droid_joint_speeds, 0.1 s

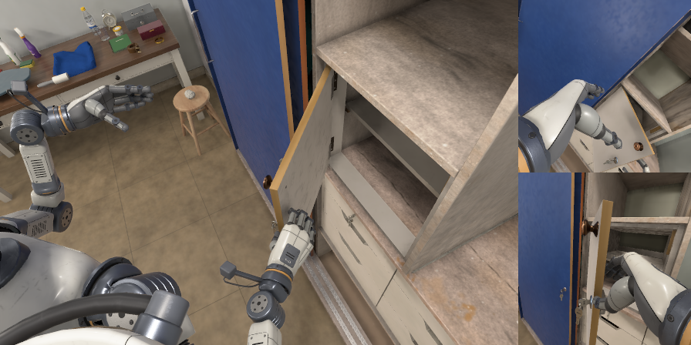R joints -63 43 22 134 111 19 -35, 346 -292 295, 71 30 -64, 70 -45 56, 50, tips 15 14 124, 21 79 125, 4 79 125, -13 80 121, -28 82 109. L joints 32 24 1 132 64 -78 79, 427 53 551, 9 -97 -23, -100 -9 0, 96, tips 15 12 123, 21 -106 124, 4 -106 125, -13 -107 122, -28 -104 102. Torso joints 945. Camera 21 -439 984, 53 30 -79, 30 -94 -15

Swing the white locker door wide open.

[0.69, 0.63, -1.07, 0.20, 0.50, 0.68, -0.73, 0.48, 0.000, 0.000, 0.000, 0.000, 0.000, 0.000, 0.000, 0.000, 0.000, 0.000, 0.000, 0.000, 0.000, 0.000, 0.000, 0.00, 0.00, 0.00, 0.00, 0.00, 0.00, 0.00, 0.00, 0.000, 0.000, 0.000, 0.000, 0.000, 0.000, 0.000, 0.000, 0.000, 0.000, 0.000, 0.000, 0.000, 0.000, 0.000, -0.001]
